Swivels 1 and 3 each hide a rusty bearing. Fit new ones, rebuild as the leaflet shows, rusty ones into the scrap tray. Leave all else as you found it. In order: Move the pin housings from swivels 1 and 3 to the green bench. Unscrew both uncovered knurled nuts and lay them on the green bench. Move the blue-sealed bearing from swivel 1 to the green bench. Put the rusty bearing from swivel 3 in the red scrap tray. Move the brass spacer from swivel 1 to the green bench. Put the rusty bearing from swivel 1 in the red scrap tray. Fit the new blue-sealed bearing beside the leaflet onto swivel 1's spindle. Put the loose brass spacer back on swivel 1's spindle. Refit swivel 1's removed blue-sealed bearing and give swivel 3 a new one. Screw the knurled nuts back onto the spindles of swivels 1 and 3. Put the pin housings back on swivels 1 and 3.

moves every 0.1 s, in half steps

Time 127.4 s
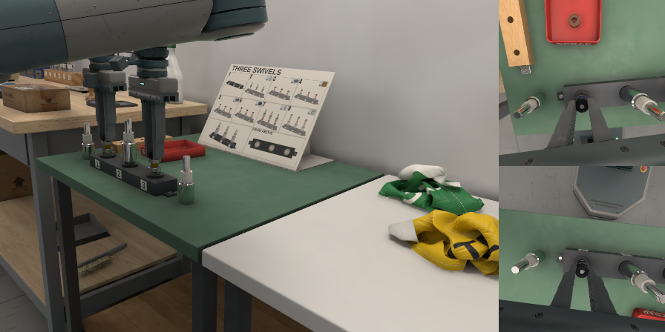C516 R448561475500600500438500578023e491483403 L408561513499600500569501427023e347496571

R498498499500660500500 L498498499498660499500
R498498499500660500500e496482502 L500498497498660499500
R498498499500652500500 L500498497498652499500
R498498499502612501500 L500498497500612500500
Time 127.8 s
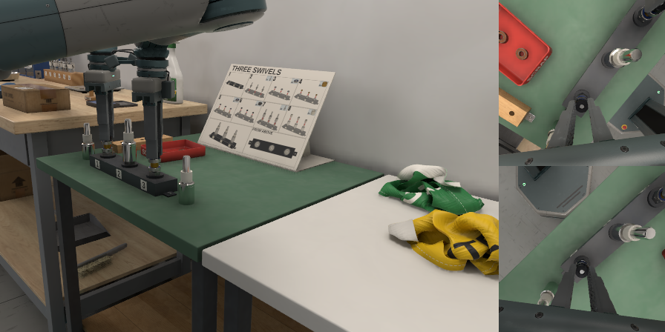C516 R448562475500600500518500598023e490480403 L408561513500600500491500400023e347498571

R498498499500566500500 L498498499498566499500
Le497498500
hold
hold
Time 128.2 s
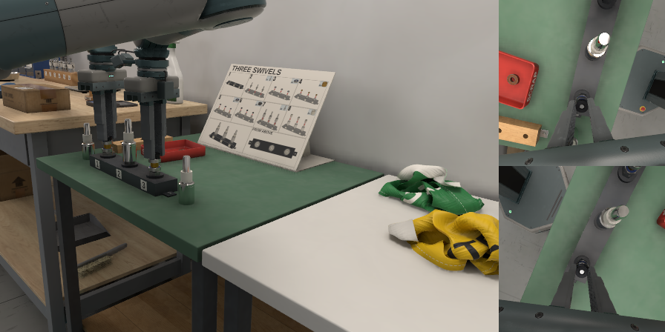C516 R448562475500600500545500589023e490479403 L408561513500600500463500407023e347499571

hold
R498498499500500500511 L500498497500500500511
hold
hold
